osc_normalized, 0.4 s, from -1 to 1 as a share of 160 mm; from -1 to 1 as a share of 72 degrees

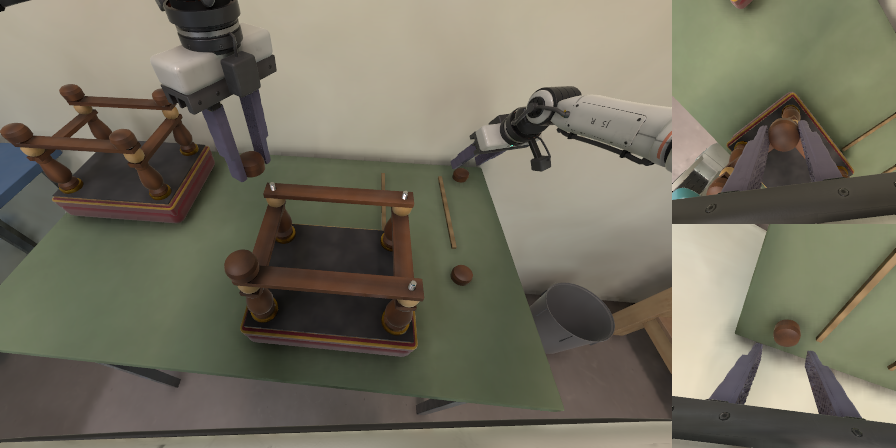R 720 -367 62, 49 9 -87, -18 98 0, 60. L 487 122 261, 0 0 -100, 80 -60 0, 41. Base. Camera 145 -2 540, 62 -2 -79, -3 -100 0

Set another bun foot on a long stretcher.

[-0.001, 0.007, -0.195, 0.000, 0.000, 0.000, 0.06, -0.015, -0.120, -0.070, 0.013, -0.007, 0.001, 0.52, 0.000, 0.000, 0.000]
